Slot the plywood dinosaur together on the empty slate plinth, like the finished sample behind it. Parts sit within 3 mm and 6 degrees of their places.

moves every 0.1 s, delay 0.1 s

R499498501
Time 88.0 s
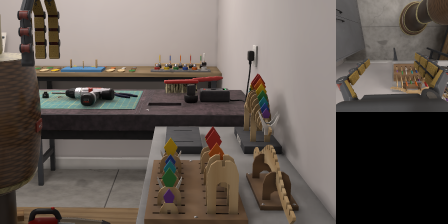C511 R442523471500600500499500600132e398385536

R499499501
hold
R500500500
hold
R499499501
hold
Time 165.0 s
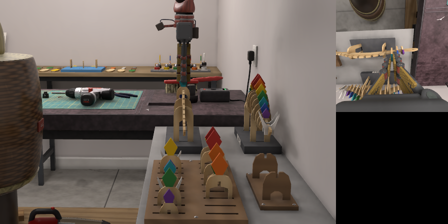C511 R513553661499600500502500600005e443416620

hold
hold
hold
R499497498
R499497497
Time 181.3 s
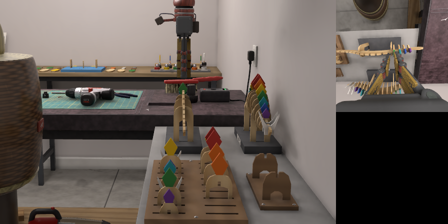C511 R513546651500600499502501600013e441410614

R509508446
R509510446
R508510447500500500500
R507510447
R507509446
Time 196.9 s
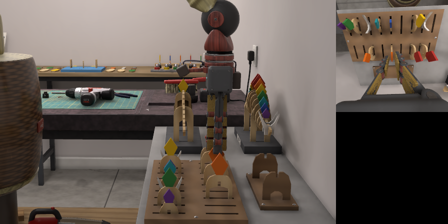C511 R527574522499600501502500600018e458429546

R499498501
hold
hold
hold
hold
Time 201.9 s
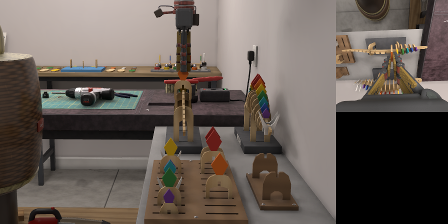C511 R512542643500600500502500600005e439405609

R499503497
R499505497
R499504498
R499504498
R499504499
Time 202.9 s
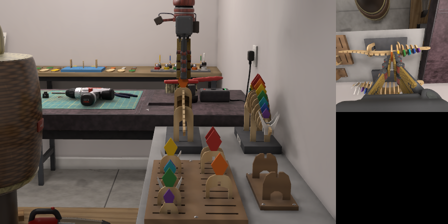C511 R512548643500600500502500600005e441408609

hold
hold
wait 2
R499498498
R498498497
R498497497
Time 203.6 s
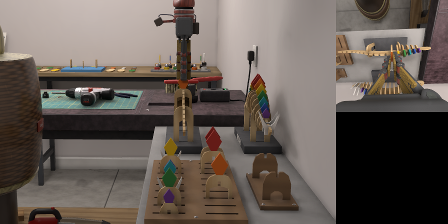C511 R513549643500600500502500600005e441408610

hold
R499498498
hold
hold
R499500500
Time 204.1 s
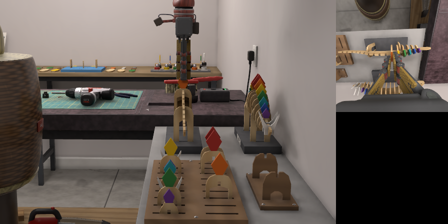C511 R512549642500600500502500600005e441408609

R499502500500500500510
R499502500500500500507
hold
hold
hold
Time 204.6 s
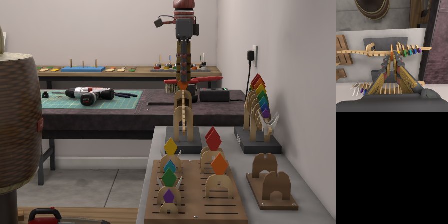C511 R513550643500600500502500600013e442409610

hold
hold
hold
R499489499
R499479497
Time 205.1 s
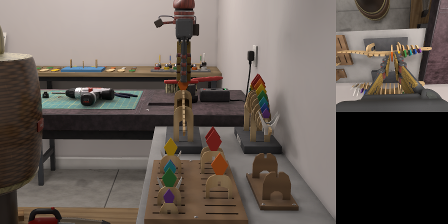C511 R512549643499600500502500600013e441409610

R500468490
R501467479500500500505
R505479464
R508497452
R509510446
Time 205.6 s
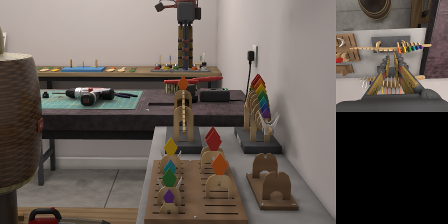C511 R514538630500600500502500600015e438402601

R510512447
R508512448
R507511448
R506510447
R507511446
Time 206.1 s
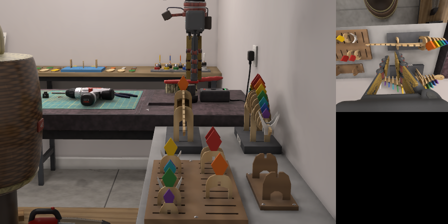C511 R519545603499600501502499600018e443404589

R508511446
R509512447
R509511448
R508511448
R508510447
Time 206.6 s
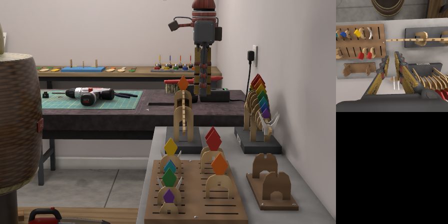C511 R524551578499600501502499600018e447408578

R507511448
R507514452
R506518458
R503520473
R500518488
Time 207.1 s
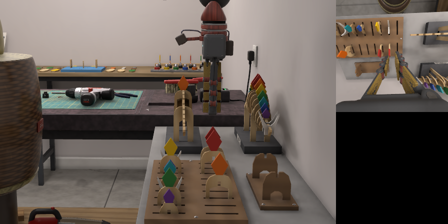C511 R528559554499600501502499600018e453415565

R499509498
R499502501
hold
R499498501500501500500
hold
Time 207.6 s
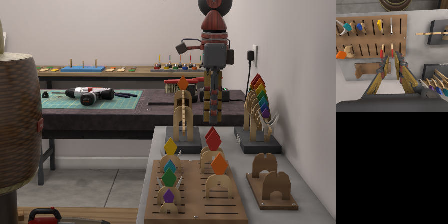C511 R528564552499600500502500600018e455418563

hold
hold
hold
R498498501
hold
R499499501
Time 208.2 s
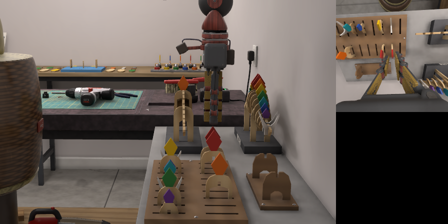C511 R528564553499600500503500600018e455418564

hold
hold
hold
R498504500
R498511500
R498517500
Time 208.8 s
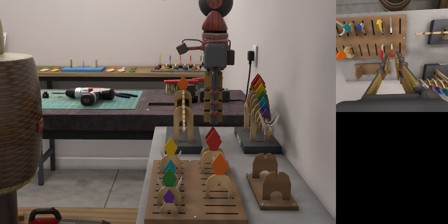C511 R528564553500600500503500600018e456419564

R500516500
R500510500
hold
hold
R498498500500499500482
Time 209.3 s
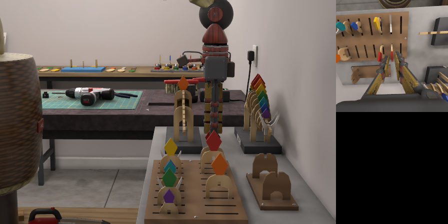C511 R528571553499600500503500600018e458423563

hold
hold
R499498500
hold
hold
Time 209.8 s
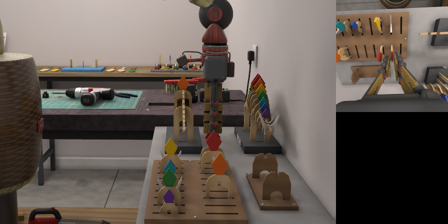C511 R528571553499600500502500600008e458423563

hold
hold
R499497500
R499489500
R499478501
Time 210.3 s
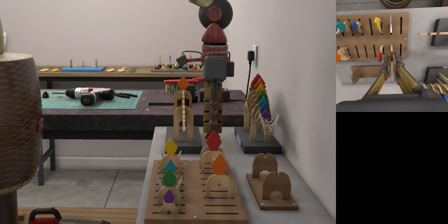C511 R528571553499600500502500600005e458422563

R498464507
R495457516
R492460530
R491468542500500500500
R490473549
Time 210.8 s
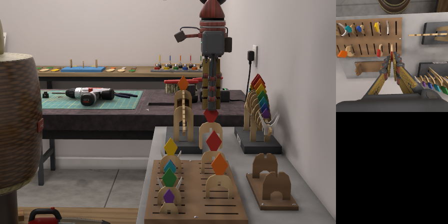C511 R527555559500600500502500600005e451412568

R490474550
R490474550
R489474549
R489473548
R489473548
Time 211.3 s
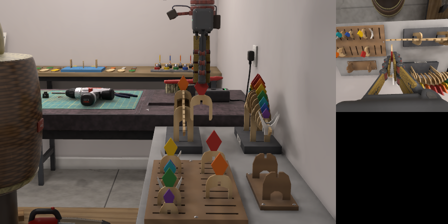C511 R521540588500600499502501600005e440401583

R489472548
R490472548
R490473548
R490474548
R490473548
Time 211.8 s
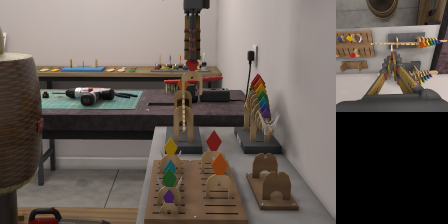C511 R517528611500600499502501600005e434396591

R490477548
R490494545
R491515538
R495534523
R498542508
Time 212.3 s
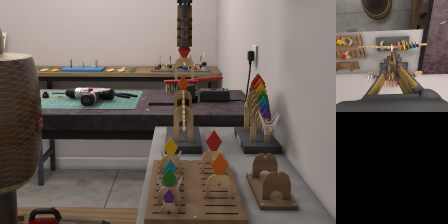C511 R512523635500600499502501600005e431396601

R498539498
R498526497
R497511498
R497502499
R499498499
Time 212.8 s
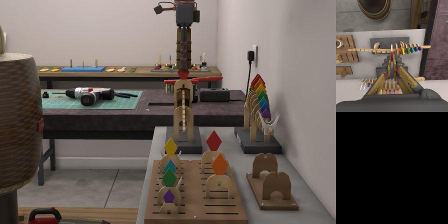C511 R512540637499600500502500600005e437403605

hold
hold
hold
R499498498
R499498497
